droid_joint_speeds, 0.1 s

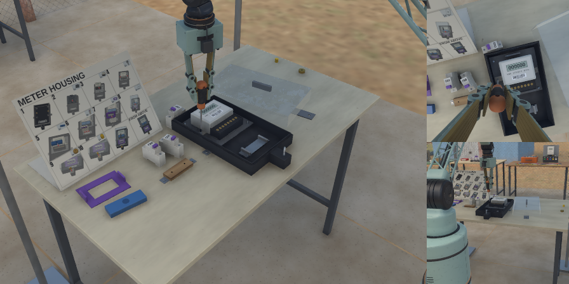R joints -5 47 80 0 53 -154, 935 77 190, 0 0 -100, -37 -93 0, 31. Torso joints 158. Camera 82 963 966, 52 -58 -62, -74 -67 0

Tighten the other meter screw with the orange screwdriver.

[0.00, 0.01, -0.01, -0.01, 0.01, -0.84, 0.87, 0.000]
